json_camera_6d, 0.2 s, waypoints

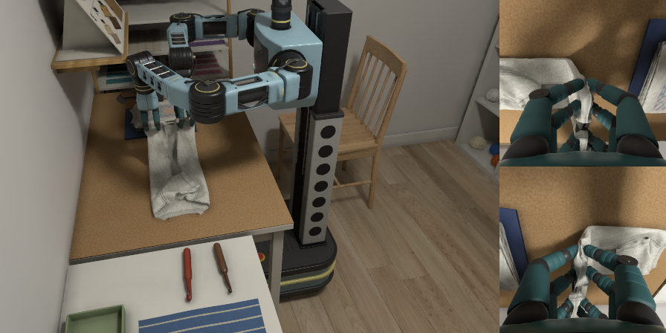R -214 -144 1397, -1 85 52, 34 50 -80, 2, tips 19 -10 128, 19 8 127, -19 9 129, -19 -8 128. L -320 -131 1378, 2 79 61, -21 -60 77, 0, tips 18 11 128, 19 -6 127, -19 -8 128, -19 10 128. Base. Camera 1640, 0 -80 -60
{"right": {"position": [-0.214, -0.144, 1.397], "rotation": [0.940, -0.167, 0.296, 0.340, 0.496, -0.799], "gripper": 0.002, "thumb": [0.019, -0.010, 0.128], "index": [0.019, 0.008, 0.127], "middle": [-0.019, 0.009, 0.129], "ring": [-0.019, -0.008, 0.128]}, "left": {"position": [-0.320, -0.131, 1.378], "rotation": [-0.977, 0.144, -0.160, -0.215, -0.598, 0.772], "gripper": 0.000, "thumb": [0.018, 0.011, 0.128], "index": [0.019, -0.006, 0.127], "middle": [-0.019, -0.008, 0.128], "ring": [-0.019, 0.010, 0.128]}, "base": [0.000, 0.000, 0.000]}

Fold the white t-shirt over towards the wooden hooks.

{"right": {"position": [-0.205, -0.135, 1.362], "rotation": [0.940, -0.163, 0.299, 0.340, 0.483, -0.807], "gripper": 0.000, "thumb": [0.019, 0.009, 0.118], "index": [0.019, -0.019, 0.110], "middle": [-0.019, -0.021, 0.109], "ring": [-0.019, 0.020, 0.109]}, "left": {"position": [-0.312, -0.121, 1.343], "rotation": [-0.976, 0.148, -0.157, -0.215, -0.597, 0.773], "gripper": 0.000, "thumb": [0.018, -0.007, 0.119], "index": [0.019, 0.020, 0.110], "middle": [-0.019, 0.021, 0.109], "ring": [-0.019, -0.019, 0.109]}, "base": [0.000, 0.000, 0.000]}
